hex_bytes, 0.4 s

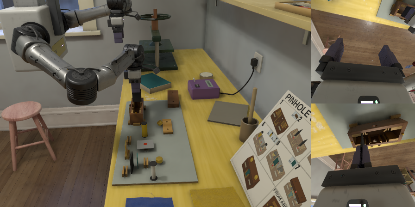R -105 479 1084, 0 100 0, 3 0 -100, 3. L -189 286 1284, 0 100 0, 6 0 -100, 94. Base. Camera 607, -1 46 89, 100 3 0

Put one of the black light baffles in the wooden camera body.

80280181D800800800FFF800800800800800800000800800800
